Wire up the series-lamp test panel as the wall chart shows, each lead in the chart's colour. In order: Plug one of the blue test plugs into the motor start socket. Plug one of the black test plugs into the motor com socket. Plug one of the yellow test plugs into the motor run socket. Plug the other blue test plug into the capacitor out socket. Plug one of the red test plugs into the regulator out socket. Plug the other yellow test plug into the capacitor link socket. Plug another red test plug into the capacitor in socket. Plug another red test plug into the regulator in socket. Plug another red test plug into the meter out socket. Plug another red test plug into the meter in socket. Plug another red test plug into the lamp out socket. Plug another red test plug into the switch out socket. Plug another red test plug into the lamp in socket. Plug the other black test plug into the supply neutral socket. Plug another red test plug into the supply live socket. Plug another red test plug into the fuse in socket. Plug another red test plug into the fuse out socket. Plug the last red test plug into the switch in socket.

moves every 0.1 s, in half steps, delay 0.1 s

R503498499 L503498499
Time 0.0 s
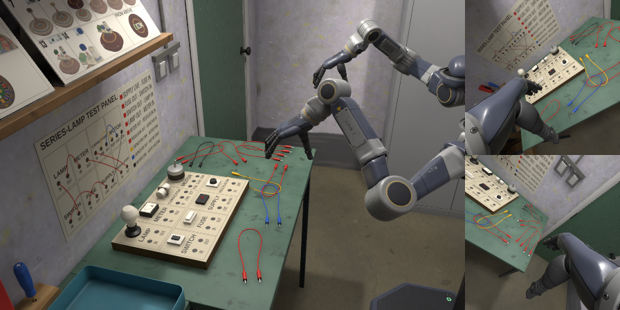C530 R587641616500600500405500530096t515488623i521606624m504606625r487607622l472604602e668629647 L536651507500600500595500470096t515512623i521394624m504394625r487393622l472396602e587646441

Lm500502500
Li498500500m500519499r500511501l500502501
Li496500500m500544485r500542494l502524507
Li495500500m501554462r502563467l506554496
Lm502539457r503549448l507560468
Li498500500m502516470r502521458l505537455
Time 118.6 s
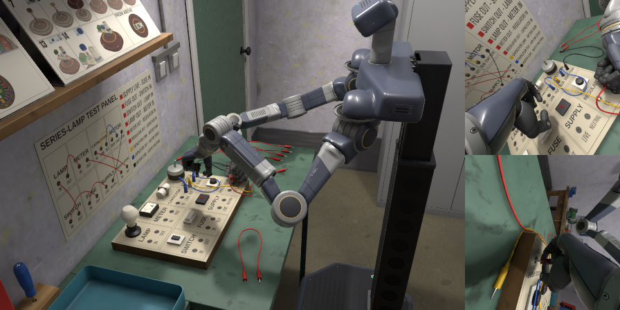C530 R489710560452569447574500433000t510539604i519557607m506545562r490543556l478542551e557672643 L465681531500600500574500433009t518470607i518435608m506456574r490460566l478461560e531671468

R505496509
R510480508501500498500t510516491i504482489l500500499
R524464499507500492500t509516491i504484490
R542456486514500486500t507515491i503484490
R557472480523500479500i503485490e481460505
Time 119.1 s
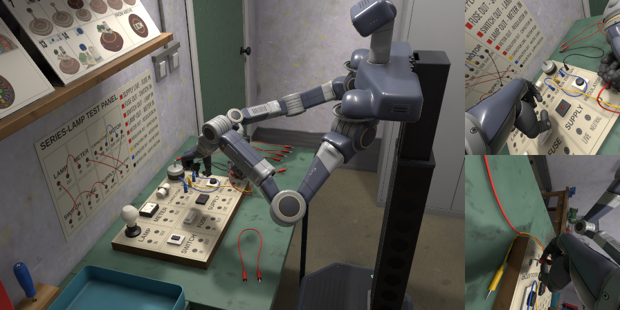C530 R494704560456575451574500433000t513537605i519557608m506545562r490543556l478542551e556669645 L465681532500600500574500432009t518470607i518435608m506456574r490460566l478461560e531671468

R562494479529500475500t506515491i503485491e474458494
R563514477532500472500e473468481 L502500501
R562530479531500469500i502486491e473478470
R557542481528500472500
R548550487524500477500t505514492
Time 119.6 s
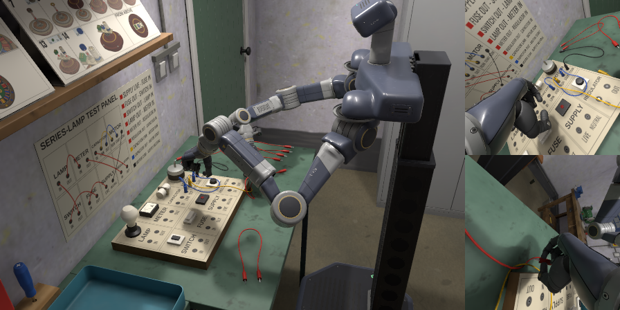C530 R511710555478595476574500433000t513537605i519557608m506545562r490543556l478542551e550661640 L465682531500600500574500433009t518470607i518435608m506456574r490460566l478461560e531672468

R536552490517500485500
R524548494509500493500
R513538499
R506526500
hold
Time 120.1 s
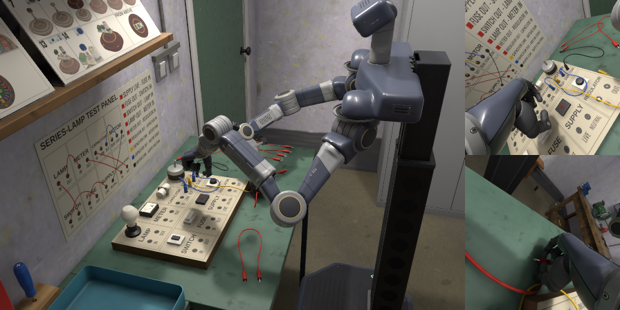C530 R517721553485598484574500432000t513537605i519557607m506545562r490543556l478542551e550665636 L465681531500600500574500433009t518470607i518435608m506456574r490460566l478461560e531672468

hold
hold
Rt502508496i501492496
Rt500501500i500499500
R502498501t500499500i500501500
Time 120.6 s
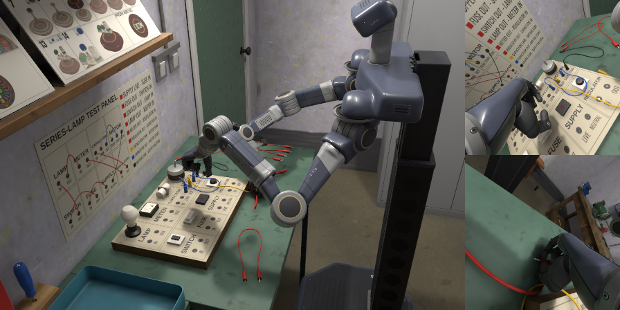C530 R517722553485598484574500433000t513537605i519557608m506545562r490543556l478542551e550665636 L465682531500600500574500433009t518470607i518435608m506456574r490460566l478461560e531672468

Rt501497501i500502500
R502496501t501497500i500503499
R504494501t501494500i499506499m500499502r500499502l500499501
R504488501t503495500i499506500m500499507r500498504l500498504e494488500
R501482503i499503501m500499508r500497504l501497504
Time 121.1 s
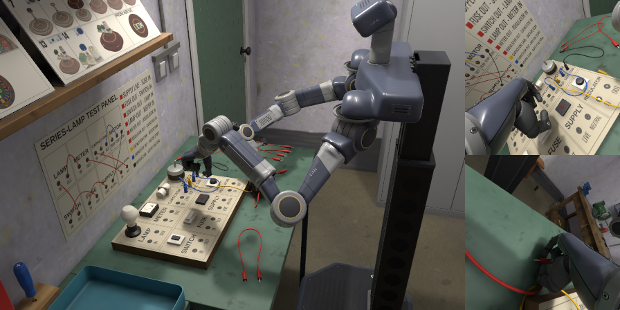C530 R517720553485598484574500433009t514530606i519564607m506544565r490542558l478541552e549664636 L465681531500600500574500433009t518470607i518435608m506456574r490460566l478461560e531672468

R498476506t503499501m500499507r500499505l501499505
R494474509m500500505
R495480507r500500502l500500503
R498486506m500500502r500500502
Rm500500501r500500502l500500502
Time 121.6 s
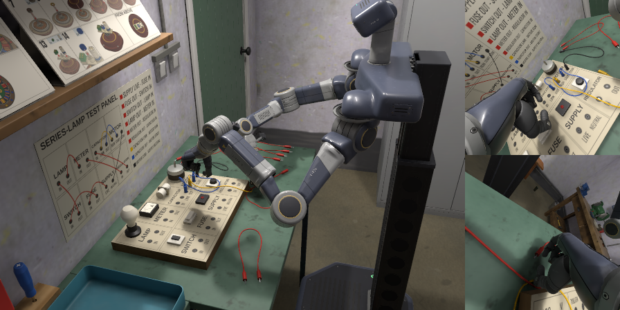C530 R515715555485598484574500433010t517529607i518564608m506543574r490540563l478539558e549662637 L465682531500600500574500433009t518470607i518435608m506456574r490460566l478461560e531672468

Rr500500502
Rr500500502
hold
hold
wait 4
R501498503t500492500i499508499
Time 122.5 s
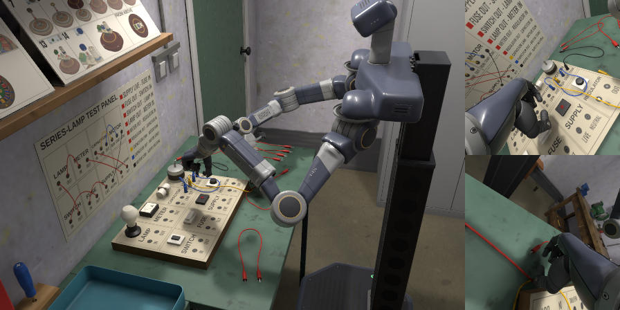C530 R515715555485598484574500433010t517529607i518564608m506543574r490540566l478540559e549662637 L465682531500600500574500433009t518470607i518435608m506456574r490460566l478461560e531672468

R501496503t498485503i497516503
R504494501t497484510i497522515
R504492501t498482516i498519517
R502490501t501485513
R504488501t502490507i500505503
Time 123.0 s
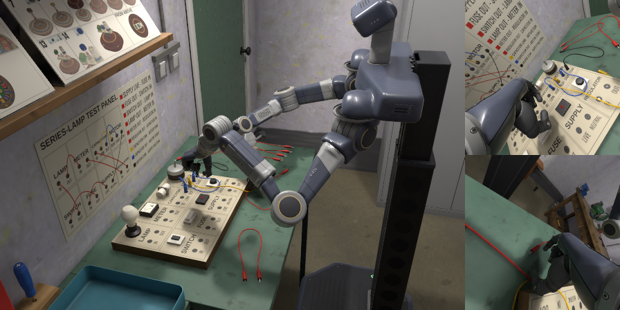C530 R515714555485598484574500432048t515504623i515592625m506543574r490540566l478540559e549661637 L465682531500600500574500433009t518470607i518435608m506456574r490460566l478461560e531672468

R506486502t501497502
R505482504t500498501
R503480503t499498500
R503480503
R505480504
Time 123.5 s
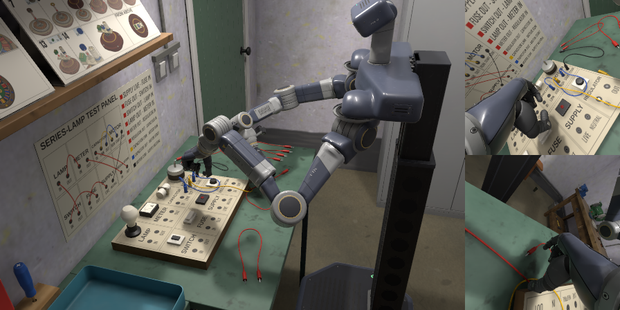C530 R516709555485598484574500433054t515499625i514594626m506543574r490540566l478540559e548659638 L465682531500600500574500433009t518470607i518435608m506456574r490460566l478461560e531672468

R507480505e498486506
R507482505
R505482504
R503486503
R503490503
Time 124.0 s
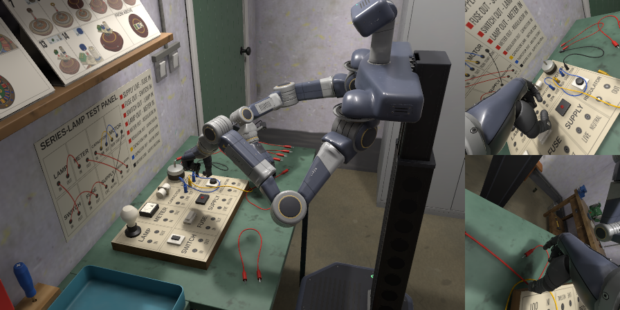C530 R516705556485598484574500433055t515499625i514594626m506543574r490540566l478540559e548657640 L465682531500600500574500433009t518470607i518435608m506456574r490460566l478461560e531672468

hold
hold
hold
R506482507t500505499i501494497 L511484500500496500500
R509464516t500509494i500489490 L522470500498492499500
R510452547500502500500t500512487i501488484 L535468505497484501500
